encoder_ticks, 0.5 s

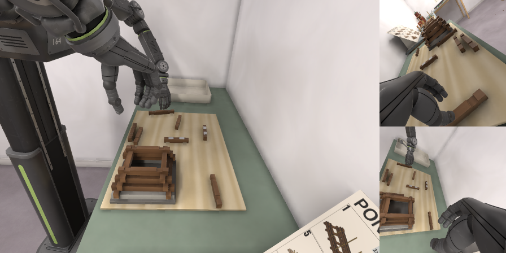R joints 129 86 -125 115 115 -62 -36, 425 -309 398, 0 0 -100, 50 86 0, 28, tips 12 19 105, 17 60 106, 3 60 105, -11 60 103, -23 62 91. L joints 47 80 -103 96 145 -23 -106, 313 363 62, -1 0 -100, -41 91 0, 26, tips 13 -20 105, 17 -59 106, 4 -59 106, -11 -59 102, -23 -61 91. Torso joints 931. Base. Camera 557 -619 556, -7 85 -52, 99 13 8
3521,3024,629,3360,3357,1345,1641,28,12,19,105,17,60,106,3,60,105,-11,60,103,-23,62,91,2578,2956,878,3138,3697,1785,838,26,13,-20,105,17,-59,106,4,-59,106,-11,-59,102,-23,-61,91,931,0,0,2048

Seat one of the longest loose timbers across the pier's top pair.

3521,3025,629,3361,3356,1345,1642,28,13,18,105,17,60,105,3,60,105,-11,61,103,-23,62,91,2540,2948,904,3099,3758,1773,767,27,13,-20,105,17,-59,106,4,-59,106,-11,-59,102,-23,-61,91,931,0,0,2048
